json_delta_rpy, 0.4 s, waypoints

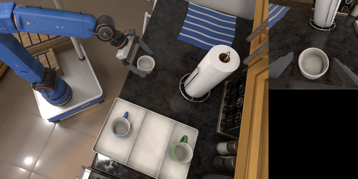R 603 500 39, 51 54 -67, 72 -69 0, 128. Camera 958 211 843, -30 20 -93, 44 90 5

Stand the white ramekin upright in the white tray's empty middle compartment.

{"arm": {"position": {"x": 1.2, "y": 1.6, "z": -1.6}, "rotation": {"roll": 0.1, "pitch": -0.1, "yaw": 0.0}, "grip": 0.69}}
